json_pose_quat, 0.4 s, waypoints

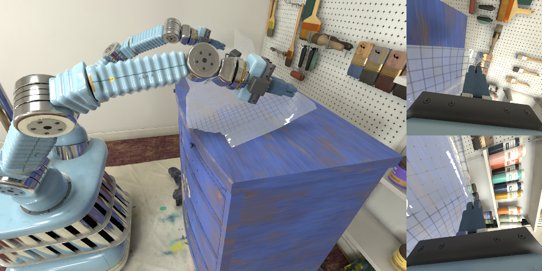R 780 -342 969, 96 -10 -28, 26 -11 96, 1. L 774 180 971, 96 0 -27, 27 -3 96, 2. Camera 469 -759 1147, 20 81 -55, 97 -22 3
{"right": {"position": [0.780, -0.342, 0.969], "rotation": [0.430, 0.616, 0.509, 0.421], "gripper": 0.001}, "left": {"position": [0.774, 0.180, 0.971], "rotation": [0.421, 0.572, 0.556, 0.431], "gripper": 0.002}}

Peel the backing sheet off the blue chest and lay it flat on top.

{"right": {"position": [0.846, -0.341, 0.933], "rotation": [0.459, 0.610, 0.484, 0.428], "gripper": 0.000}, "left": {"position": [0.836, 0.181, 0.934], "rotation": [0.436, 0.557, 0.543, 0.453], "gripper": 0.000}}
